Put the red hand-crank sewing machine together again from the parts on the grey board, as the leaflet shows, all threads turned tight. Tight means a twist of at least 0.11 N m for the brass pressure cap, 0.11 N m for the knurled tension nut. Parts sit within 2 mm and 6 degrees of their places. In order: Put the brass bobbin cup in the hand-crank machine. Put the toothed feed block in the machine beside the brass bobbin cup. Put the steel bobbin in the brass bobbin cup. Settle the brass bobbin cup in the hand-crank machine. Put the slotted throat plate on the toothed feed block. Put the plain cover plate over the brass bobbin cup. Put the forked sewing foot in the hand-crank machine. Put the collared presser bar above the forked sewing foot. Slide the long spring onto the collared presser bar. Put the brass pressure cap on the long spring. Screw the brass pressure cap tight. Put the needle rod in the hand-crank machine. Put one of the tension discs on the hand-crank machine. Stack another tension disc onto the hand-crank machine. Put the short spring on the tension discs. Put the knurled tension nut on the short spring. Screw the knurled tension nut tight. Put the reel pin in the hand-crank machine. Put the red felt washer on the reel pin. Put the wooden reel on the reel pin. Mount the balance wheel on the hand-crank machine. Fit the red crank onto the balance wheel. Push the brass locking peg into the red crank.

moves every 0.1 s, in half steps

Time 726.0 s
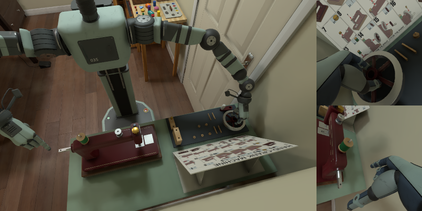C557 R401632303500600501583500444061t513490603i513590604m505537562r492534555e327578360 L606695358483598496476500597013t512479604i512443605m505463553r492465548e559611418

L436464473
L428466471
L426466472t504468486
L427468474499500498500e501482523
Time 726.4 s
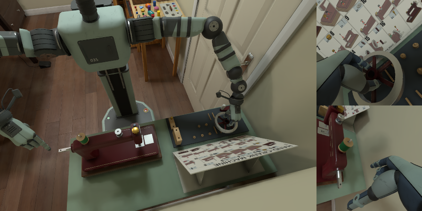C557 R401632303500600501583500444061t513490603i513590604m505537562r492534555e327578360 L592690352483598496476500597013t512479604i513443605m505463553r492464547e559601423

L426470475
L425472478
L425474481
L423476482
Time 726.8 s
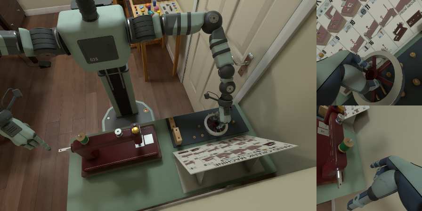C557 R401632303500600501583500444061t513490603i513590604m505537562r492534555e327578360 L576686347483599496476500597013t512479604i513443605m505463553r492464547e559599429

L422478484
L422480487
L421482490
L422484494
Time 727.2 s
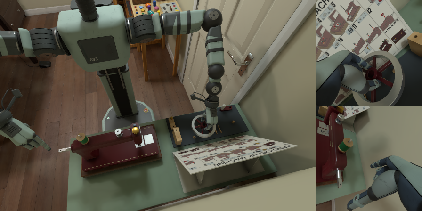C557 R401632303500600501583500444061t513490603i513590604m505537562r492534555e327578360 L559683343483599496476500597013t512479604i513443605m505463553r492464547e559598429

L420482496
L420484498e498488482
L422488502e497486478
L421492504e496484469
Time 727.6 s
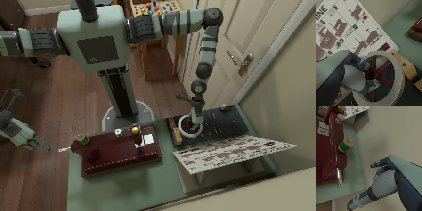C557 R401633303500600501583500444061t513490603i513590604m505537562r492534555e327578360 L541681342483599496476500597013t512479604i513443605m505463553r492464547e559595426

L420492506
L420494510
L420494510
L420494510
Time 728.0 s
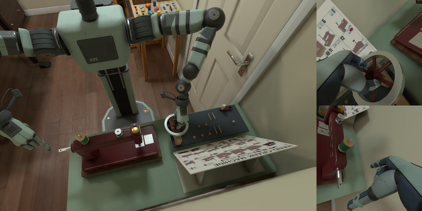C557 R401632303500600501583500444061t513490603i513590604m505537562r492534555e327578360 L524681343484599496476500597013t512479604i513443605m505463553r492464547e557591417

L420496513
L421498514t505469486
L421500512500498500500
L423500510
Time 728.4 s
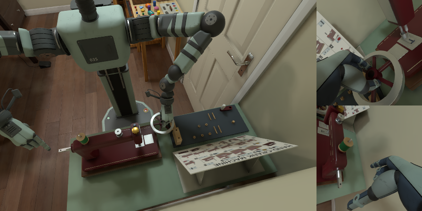C557 R401633303500600501583500444061t513490603i513590604m505537562r492534555e327578360 L506682345484599495475500597013t512479604i513443605m505463553r492464547e552586401

L421502512e445488402
L423502510e426490396
L423502508e400482389
L421504504e374480390
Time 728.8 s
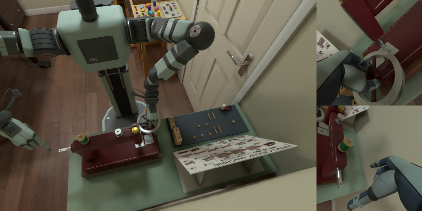C557 R401633303500600501583500444061t513490603i513590604m505537562r492534555e327578360 L489683347484599495475501597013t513479604i513443605m505463553r492464547e535583377

L422504502e356486403
L422506494e350496422
L424508491e361502446
L428508483
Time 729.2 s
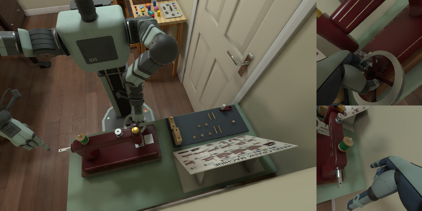C557 R400633303500600501583500444061t513490603i513590604m505537562r492534555e327578360 L472686345484599495475501597013t513479604i513443605m505463553r492464547e504581359

L433506475
L439506466
L448506462
L462504465
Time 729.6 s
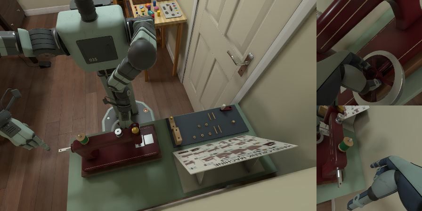C557 R400633303500600501583500444061t513490603i513590604m505537562r492534555e328578360 L458688337484599495475501597013t513479604i513443605m505463553r492464547e490584356

L476500471
L488498486
L499496498
hold
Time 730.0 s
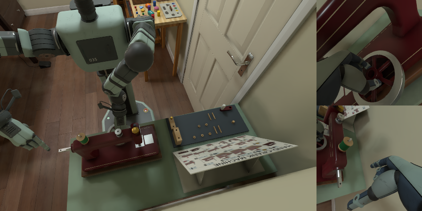C557 R400633303500600501583500444061t513490603i513590604m505537562r492534555e327578360 L454689333484599495475501597013t513479604i513443605m505463553r492464547e488585356

hold
hold
hold
L502496503
L505496504
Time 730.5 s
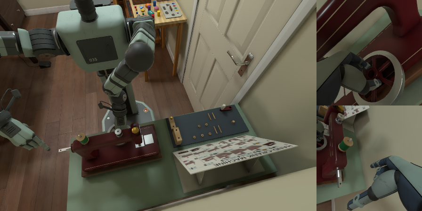C557 R400633303500600501583500444061t513490603i513590604m505537562r492534555e327578360 L454689333484599495475501597013t513479604i513443605m505463553r492464547e488585356

hold
hold
hold
hold
L498498504499500498500
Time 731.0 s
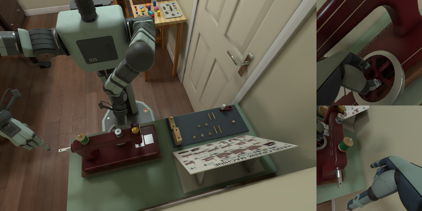C557 R400633303500600501583500444061t513490603i513590604m505537562r492534555e327578360 L455689333484599495475501597013t513479604i513443605m505463553r492464547e489585356

L496502505498500497500
L498504504
L499504503
hold
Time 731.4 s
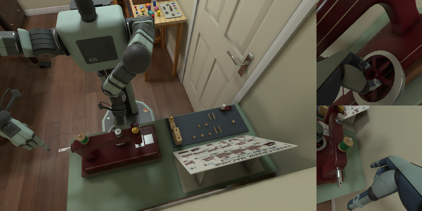C557 R400633303500600501583500444061t513490603i513590604m505537562r492534555e327578360 L454691333485599494475502597013t513479604i513443605m505463553r492464547e486587355

L502500503498500501500
hold
L501498504
L499500503
